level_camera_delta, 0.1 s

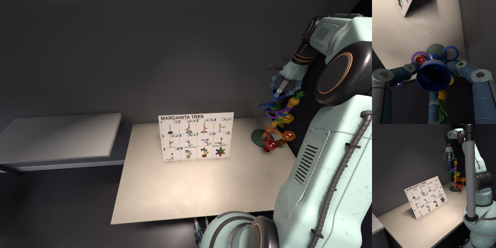R 442 401 504, 0 100 -1, 68 1 74, 53, tips 0 -35 147, 30 17 148, -30 17 147. Base. Camera 802, 0 79 62, 100 0 0

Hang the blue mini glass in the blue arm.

R510529538501493500485t500505499i494497499m508495498 B500500500
